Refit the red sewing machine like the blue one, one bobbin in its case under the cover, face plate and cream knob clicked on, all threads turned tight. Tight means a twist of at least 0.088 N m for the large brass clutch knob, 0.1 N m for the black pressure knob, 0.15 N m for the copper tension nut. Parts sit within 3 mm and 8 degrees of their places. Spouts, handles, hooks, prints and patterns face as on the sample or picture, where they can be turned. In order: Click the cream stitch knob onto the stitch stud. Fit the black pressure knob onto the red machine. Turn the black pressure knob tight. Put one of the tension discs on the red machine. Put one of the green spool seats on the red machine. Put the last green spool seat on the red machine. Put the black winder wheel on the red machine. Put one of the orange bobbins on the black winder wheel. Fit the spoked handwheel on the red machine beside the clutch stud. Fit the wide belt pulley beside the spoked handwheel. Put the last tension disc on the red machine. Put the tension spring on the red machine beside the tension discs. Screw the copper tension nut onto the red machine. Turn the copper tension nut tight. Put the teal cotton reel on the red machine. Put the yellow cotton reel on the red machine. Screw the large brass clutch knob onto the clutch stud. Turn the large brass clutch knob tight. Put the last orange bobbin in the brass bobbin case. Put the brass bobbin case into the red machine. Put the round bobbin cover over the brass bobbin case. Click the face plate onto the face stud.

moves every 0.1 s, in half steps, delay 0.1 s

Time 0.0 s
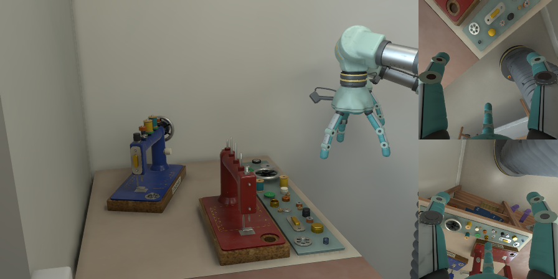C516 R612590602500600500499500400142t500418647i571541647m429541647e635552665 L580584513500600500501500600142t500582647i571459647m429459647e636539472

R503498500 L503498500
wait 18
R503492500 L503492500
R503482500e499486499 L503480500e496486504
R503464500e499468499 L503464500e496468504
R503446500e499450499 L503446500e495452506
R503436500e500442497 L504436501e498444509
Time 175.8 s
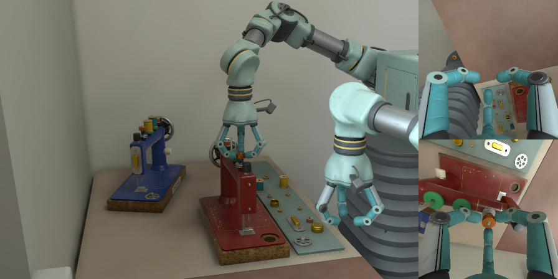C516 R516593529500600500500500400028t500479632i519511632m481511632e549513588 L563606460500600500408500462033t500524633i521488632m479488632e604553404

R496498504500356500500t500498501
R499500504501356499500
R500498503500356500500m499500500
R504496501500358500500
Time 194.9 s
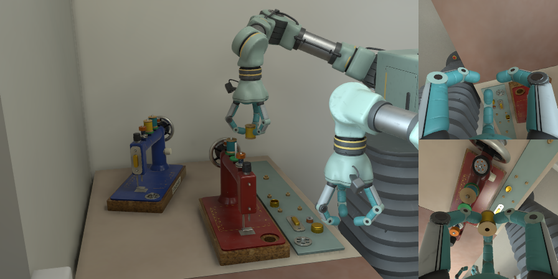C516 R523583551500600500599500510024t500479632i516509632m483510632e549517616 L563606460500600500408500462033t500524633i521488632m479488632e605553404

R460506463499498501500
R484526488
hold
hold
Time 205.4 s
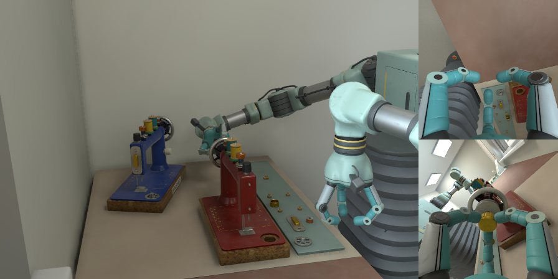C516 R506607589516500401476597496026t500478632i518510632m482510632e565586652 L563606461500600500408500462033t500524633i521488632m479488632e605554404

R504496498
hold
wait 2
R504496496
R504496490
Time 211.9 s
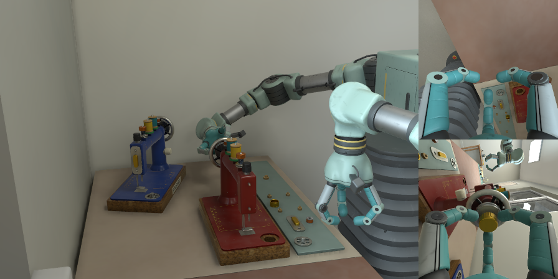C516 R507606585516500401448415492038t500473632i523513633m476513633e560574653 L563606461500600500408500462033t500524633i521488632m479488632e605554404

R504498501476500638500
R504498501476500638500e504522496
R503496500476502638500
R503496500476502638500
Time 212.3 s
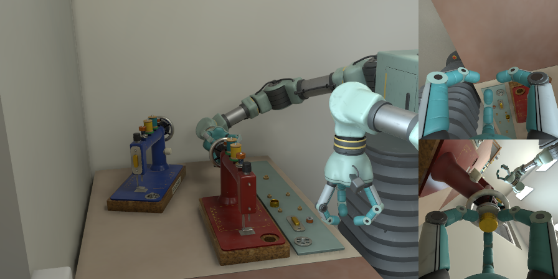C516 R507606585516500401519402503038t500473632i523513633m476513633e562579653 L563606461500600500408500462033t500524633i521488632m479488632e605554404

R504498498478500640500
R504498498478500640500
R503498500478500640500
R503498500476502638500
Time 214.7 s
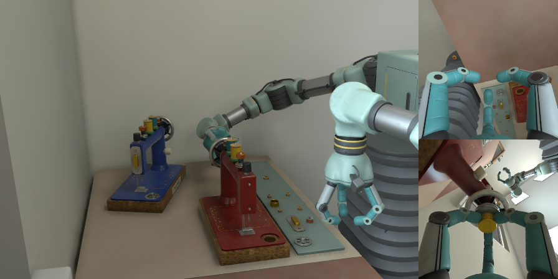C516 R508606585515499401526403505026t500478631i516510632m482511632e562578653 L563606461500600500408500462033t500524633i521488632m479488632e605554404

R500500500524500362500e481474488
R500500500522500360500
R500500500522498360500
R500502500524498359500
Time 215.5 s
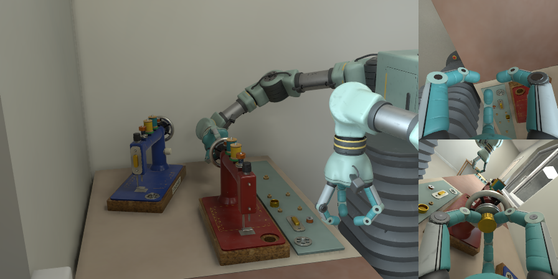C516 R507606584516499401402489485026t500478632i517509632m482511632e558570651 L563606461500600500408500462033t500524633i521488632m479488632e605554404

R504502501521500367500
R504502501514500407500
R504500501508500453500
hold
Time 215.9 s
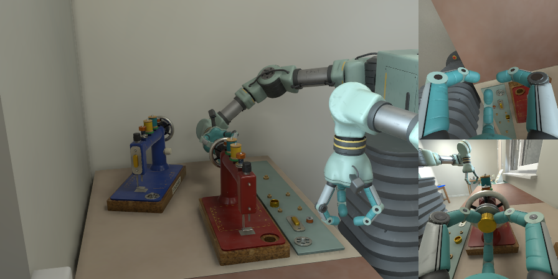C516 R507606584515499401423563488026t500478632i517509632m482511632e556565648 L563606460500600500408500462033t500524633i521488632m479488632e605554404

hold
hold
Rt500507497i490495494m511494494
R504500501500500503500t500501500i499500500m501500500
R504500501499500504500t500498500i501501500m499501500
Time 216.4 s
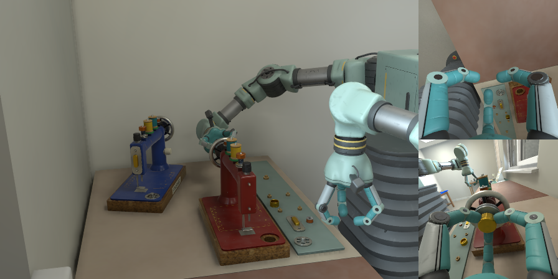C516 R507606584515500401427567489026t500478632i517510632m482511632e555565648 L563606461500600500408500462033t500524633i521488632m479488632e605554404

R504500501498500511500t500497500i502501500m497501500e503514500
R503498500492500550500t500496499i503502499m497501499
R503498500484500594500t500496500m497502500
R503496500480500628500t500498500
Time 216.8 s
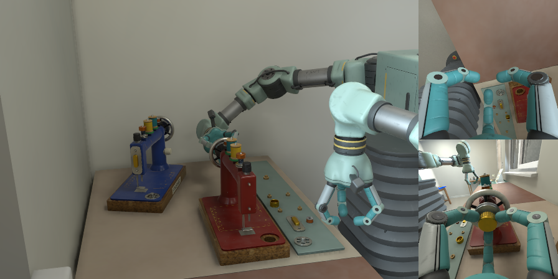C516 R507607585515500401421561488032t500475632i520511633m480512632e556566649 L563606461500600500408500462033t500524633i521488632m479488632e605554404

R504496501477500637500i503502500m498501500
R503494500478500640500i502501500
R503496500476500638500m499500500
R503496500476500638500
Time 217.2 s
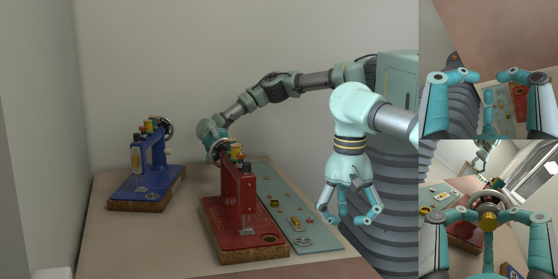C516 R507606585516500401405474485037t500473632i522513632m477513632e559571652 L563606461500600500408500462033t500524633i521488632m479488632e605554404

R503498500476500638500t500500501
R503496500478502640500
R503496500478502640500e507520501
R504496501478502640500
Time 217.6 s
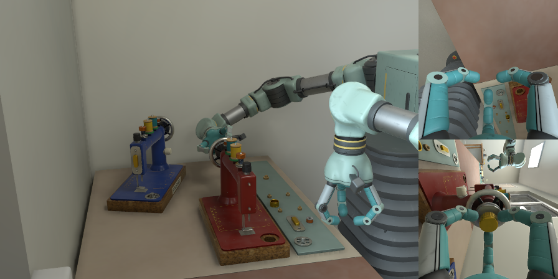C516 R507606585515500401457410494038t500473633i523513632m477513632e561576653 L563606461500600500408500462033t500524633i521488632m479488632e605554404

R506496500476500638500i501500501
R504498498476500638500
R503498500478500640500
R503498500478500640500
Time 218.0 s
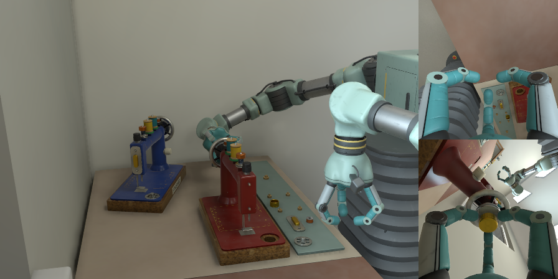C516 R507606584515499401539408507038t500473633i523513633m477513632e563580654 L563606461500600500408500462033t500524633i521488632m479488632e605554404

R504496501478500640500
R504496498476500638500e500518492
R503498500476502638500
R503498500476502638500
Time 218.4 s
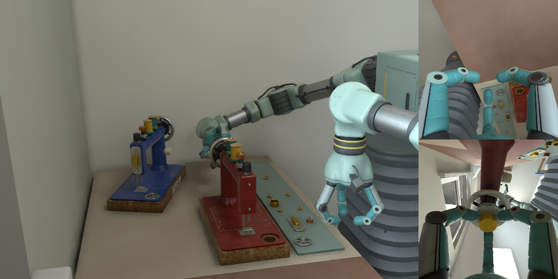C516 R507606585516500401594470515038t500473633i523513633m477513632e565584653 L563606461500600500408500462033t500524633i521488632m479488632e605554404

R503498500478502640500
R503498500478500640500
R501498499478500640500t500505500i496498500m503498501
R501498499477500637500i495498500
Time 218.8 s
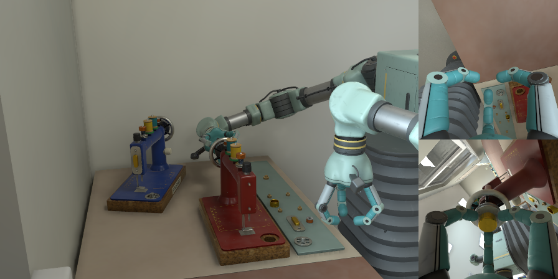C516 R507607585515500401584553513038t500473633i523513633m477513632e566587653 L563606461500600500408500462033t500524633i521488632m479488632e605554404

R501498499480500623500t500505500i495498500m504497501
R503498500492500544500t500504500i495497500m505497500
R504498501507500454500t500498500i495497500m501499500e493490499
R506498500518500386500i495497499m500500499
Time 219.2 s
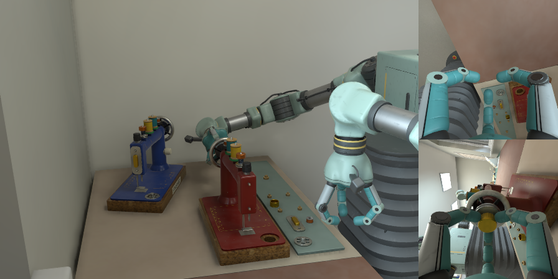C516 R507607585516500401543590506028t500477633i518510633m481511634e566591651 L563606461500600500408500462033t500524633i521488632m479488632e605554404

R504496498524500365500t500505496i493496495m508495495
R504494498524500362500t500512493i487493489m516491489
R503494500524500362500t500516491i482490484m521488484
R501494501522500360500t500514492m520488485
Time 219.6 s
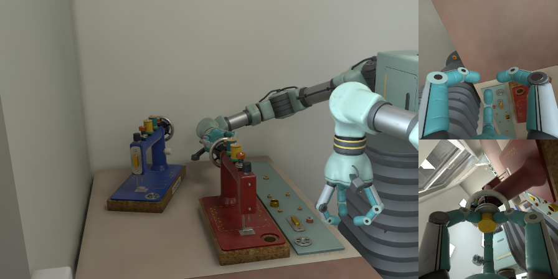C516 R507607584515500401590540514026t500478632i517509632m482511633e566587653 L563606461500600500408500462033t500524633i521488632m479488632e605554404

R501496501522500360500i481490486m519488486
R501496501522500360500
R501496501522500360500e484474496
R500496500522498360500
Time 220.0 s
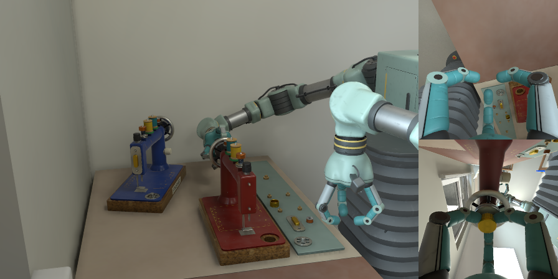C516 R508606584515499401584448513025t500478632i517509632m482511632e565584654 L563606461500600500408500462033t500524633i521488632m479488632e605554404

R500496500524498362500
R500498500524498362500
R500498500524500362500
R500498500524500359500
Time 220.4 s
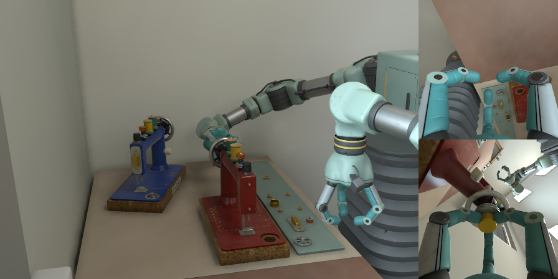C516 R508606584516500401516401503025t500478632i517509632m482511632e563580653 L563606461500600500408500462033t500524633i521488632m479488632e605554404

R500500500524500359500
R500500500522500360500e480476487
R500500500524500362500
R500500500524498362500
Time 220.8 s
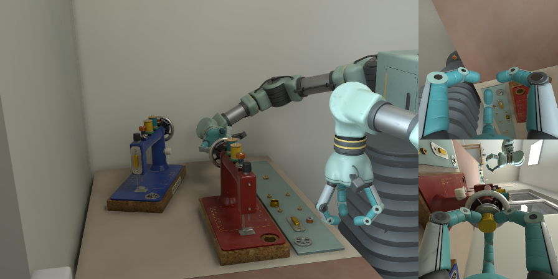C516 R507606584515499401444418492025t500478632i517509632m482511632e561576653 L563606461500600500408500462033t500524633i521488632m479488632e605554404

R501502501522498360500
R501502501522500360500
R503502500522500360500
R503502500525498360500
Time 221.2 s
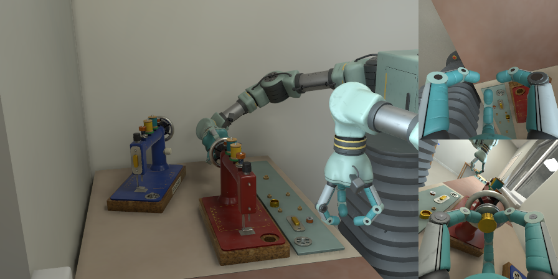C516 R507606584515499401401500485025t500478632i517509632m482511632e559571651 L563606460500600500408500462033t500524633i521488632m479488632e605554404

R504502501521498367500
R504500501517498407500i480491485m519488485
R504500501508500453500
hold
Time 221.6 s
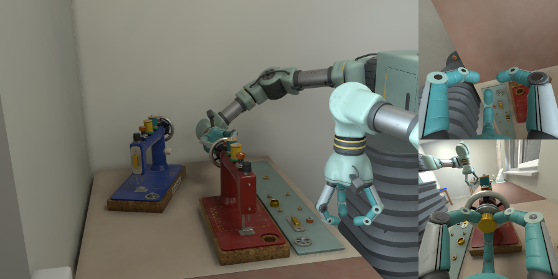C516 R507606584516500401425566488025t500478632i517509632m482511632e557567650 L563606460500600500408500462033t500524633i521488632m479488632e605554404

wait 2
R504500501500500503500t500507497i489495494m510493494
Rt500501500i499500500m501500500
R504500501499500504500t500498500i501501500m499501500
R504500501498500511500t500497500i502501500m498501500e493504490
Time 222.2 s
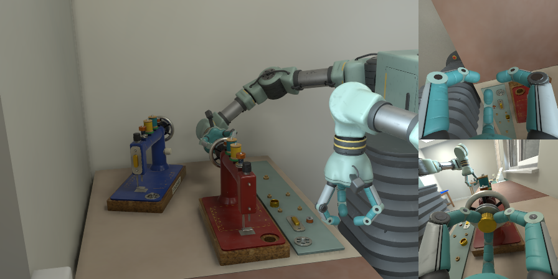C516 R507606584515500401427567488026t500478632i517509633m482511633e557567650 L563606461500600500408500462033t500524633i521488632m479488632e605554404

R503498500492500550500t500496499i503502499m497501499
R503496500484500594500t500496500i505503499m496502500
R503496500480500628500i505504499
R504496501477500637500t500499500i503502500
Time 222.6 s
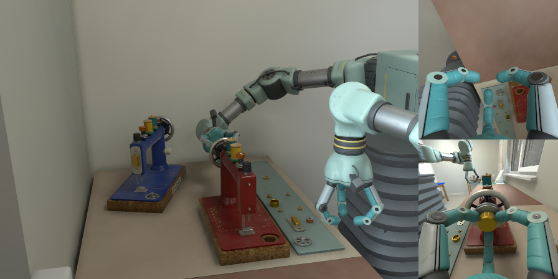C516 R507606584516500401412546486034t500473632i521511632m479513632e557568650 L563606461500600500408500462033t500524633i521488632m479488632e605554404

R503496500478502640500m499500500
R503496500476500638500t500501500
R503496500476500638500i499500500
R504496498476500638500e504522498
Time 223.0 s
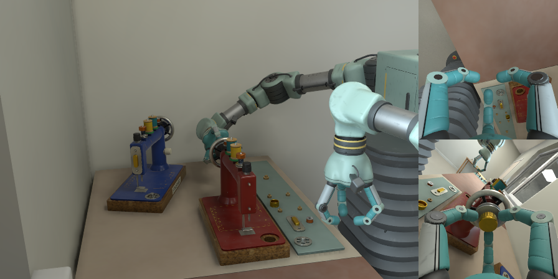C516 R507606584515500401408463486039t500472632i524513632m477514633e560573652 L563606461500600500408500462033t500524633i521488632m479488632e605554404

R503496500478502640500
R504496498478502640500
R503496500478500640500
R504498501476500638500
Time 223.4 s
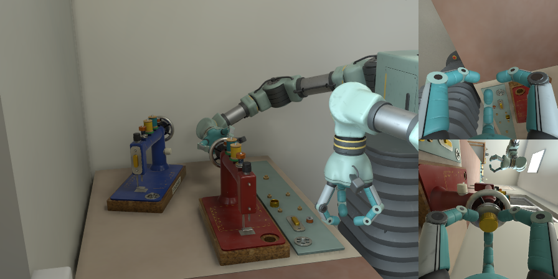C516 R507606584515500401467406495038t500473632i523513632m477514633e562577653 L563606461500600500408500462033t500524633i521488632m479488632e605554404

R503498500476500638500
R503498500476500638500
R503496500478500640500
R504498501478502640500e504518496
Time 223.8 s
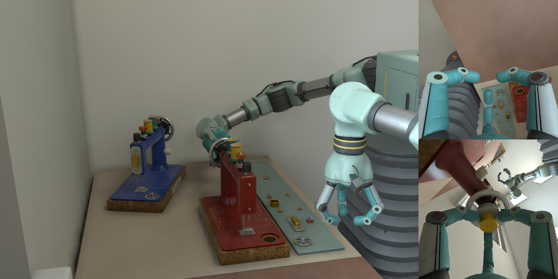C516 R507606584516499401549413508038t500473632i523513632m477514633e563581653 L563606461500600500408500462033t500524633i521488632m479488632e605554404

R506498500476502638500
R503498500476502638500
R503498500478500640500
R501498499478500640500
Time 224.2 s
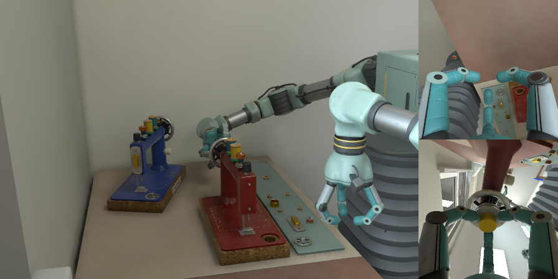C516 R507606584515500401594470515038t500473632i523513632m477514633e565585653 L563606461500600500408500462033t500524633i521488632m479488632e605554404

R503498500478500640500
R503498500476500638500t500504500i497498500m504497500
R503496500476500638500t500505500i496498500
R503498500480500623500i496498500m504497500
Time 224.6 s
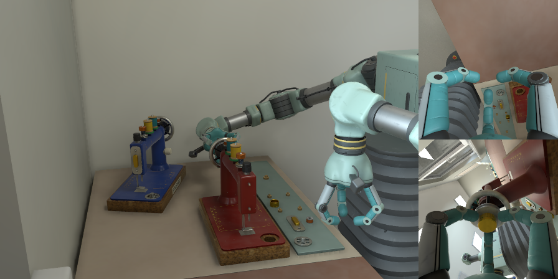C516 R507607584516500401578562512036t500474632i523513632m478513633e566589652 L563606461500600500408500462033t500524633i521488632m479488632e605554404

R503496500492502544500t500499500i496498500m505497500e494500497
R504498498508500453500i496498500m501500500
R504496498519500385500t500498500i496498500m500500499
R501496499524500362500t500503499i497498498m504497497
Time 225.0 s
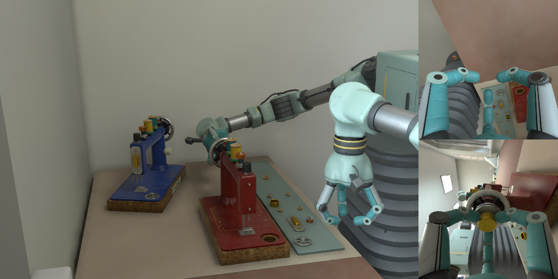C516 R507607584515500401550586507029t500475633i518511633m481511633e566590652 L563606461500600500408500462033t500524633i521488632m479488632e605554404

R503496500524500359500t500509496i490494493m512493492
R503494500524500359500t500514493i484491488m519489487
R503496500524500359500t500513492i482490486m520488485
R500496500524500359500m519488486
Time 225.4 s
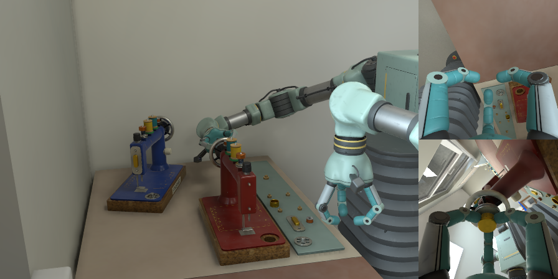C516 R508607584516500401597519515026t500478632i517510632m482511632e565586653 L563606461500600500408500462033t500524633i521488632m479488632e605554404

R500496500524500359500i483490487
R500496500524500359500e486474495
R500496500524500359500
R500498500524500359500
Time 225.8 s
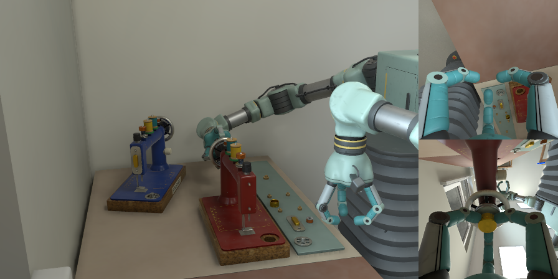C516 R508606584515500401576437512026t500478632i517510632m482511632e564583654 L563606461500600500408500462033t500524633i521488632m479488632e605554404

R500498500524500359500
R500498500524500359500
R500500500524498359500
R500500500524498359500e482476487
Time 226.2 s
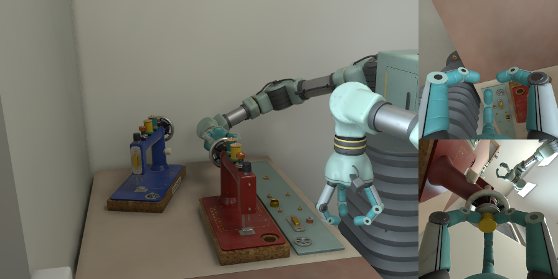C516 R507606584515500401501400500026t500478632i517510632m482511632e563579654 L563606461500600500408500462033t500524633i521488632m479488632e605554404

R500500500524498359500
R500500500525500357500
R501502501525500357500
R503502500523500366500
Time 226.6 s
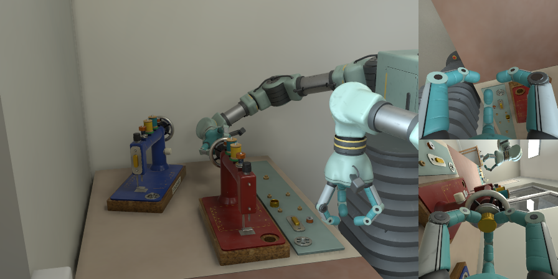C516 R507606584515500401425435488026t500478632i517509632m483511632e560574652 L563606461500600500408500462033t500524633i521488632m479488632e605554404

R503502500514500407500
R503500500508500453500
R504500501
Ri481492487
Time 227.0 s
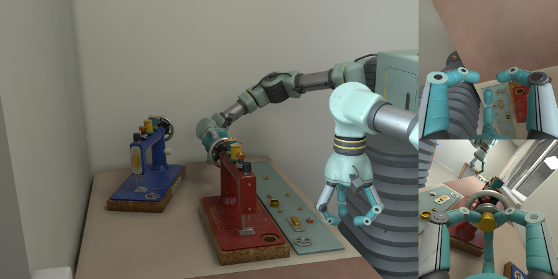C516 R507606584515500401401492485026t500477632i517509632m483511632e559571652 L563606461500600500408500462033t500524633i521488632m479488632e605554404

hold
R504500501501500493500
R504500501506500464500e487496488
R504500501510498433500
R503500500510498439500
